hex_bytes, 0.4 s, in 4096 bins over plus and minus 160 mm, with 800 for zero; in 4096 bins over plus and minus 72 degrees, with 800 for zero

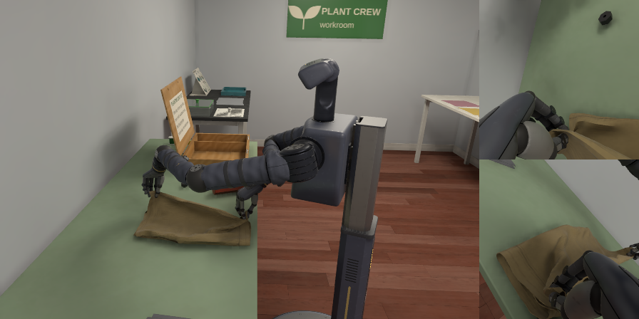R 37 719 1371, -7 100 -3, -93 -7 -37, 0, tips 17 42 122, 21 56 126, 5 52 125, -13 47 122, -28 49 109. L -349 694 1501, -7 98 -18, 54 -12 -83, 0, tips 15 -41 123, 21 -55 126, 4 -54 125, -13 -49 122, -28 -51 110. Base. Camera 1588, 1 33 94, 100 -2 0

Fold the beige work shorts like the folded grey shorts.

7837B88C57FF8027E8FFF8008008008008008008008008008008008008008008008AD7329837DC7ED7FFFFF7FE8328178097E780C7FD7F580C800800800800800800800800800
